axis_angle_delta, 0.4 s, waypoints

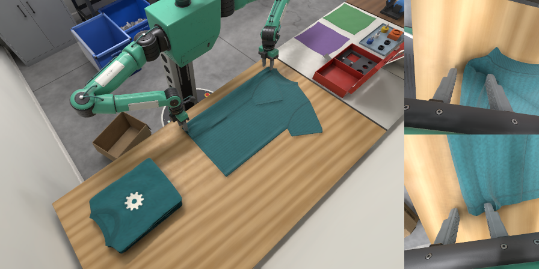R 375 -312 845, 16 1 -99, 99 0 16, 40. L 378 329 849, 16 0 -99, 99 -1 16, 46. Base. Camera 1015 -615 1900, -43 28 -86, 63 77 -7

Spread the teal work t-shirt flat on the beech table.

right position: 1.1 0.0 8.3; rotation: -0.04 1.00 -0.01 5.8; gripper: 4.6
left position: 1.0 0.0 8.2; rotation: 0.04 1.00 0.00 6.1
base: 0.0 0.0 0.0
